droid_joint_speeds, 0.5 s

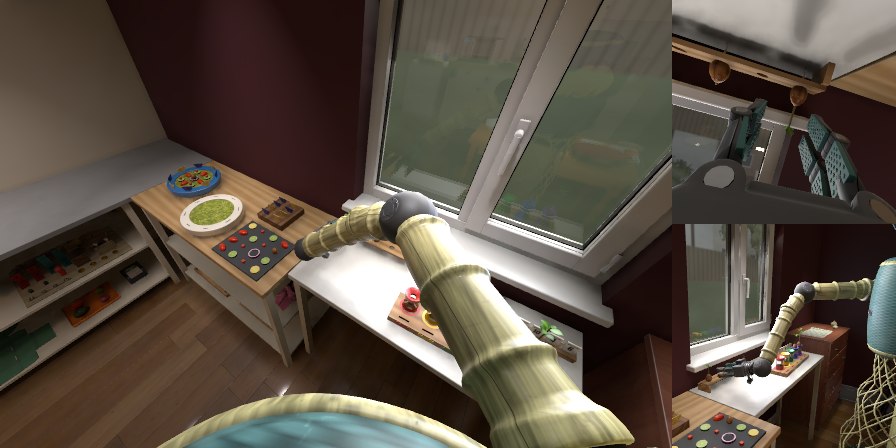R joints 89 -19 34 62 -136 -76 -45, 926 187 919, 89 -36 -29, 37 93 0, 55. Torso joints 812. Base. Camera 131 21 1668, 73 17 -67, 23 -97 0

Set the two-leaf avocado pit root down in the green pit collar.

[-0.17, -0.05, -0.07, -0.43, 0.02, 0.22, -0.17, 0.51, -0.001, 0.000, 0.000, 0.000]
